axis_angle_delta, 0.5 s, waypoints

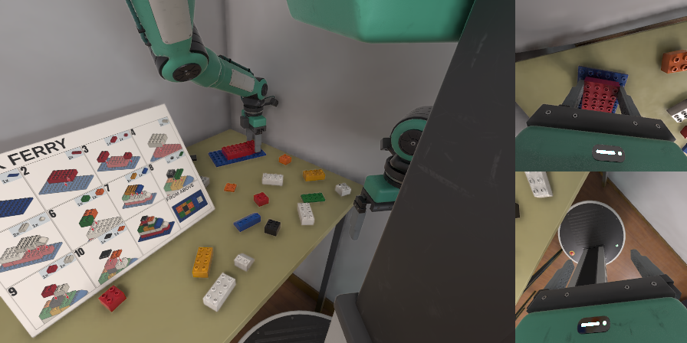R 123 -102 108, 0 0 -100, 0 -100 0, 110. L 649 98 29, 0 1 -100, -95 -31 0, 62. Base. Camera -204 190 491, 82 -11 -56, -12 -99 1

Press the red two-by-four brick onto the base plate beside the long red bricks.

right rotation: -0.15 0.99 0.00 0.1
left position: -0.2 0.1 -1.6; gripper: 4.7
base: 0.0 0.0 0.0
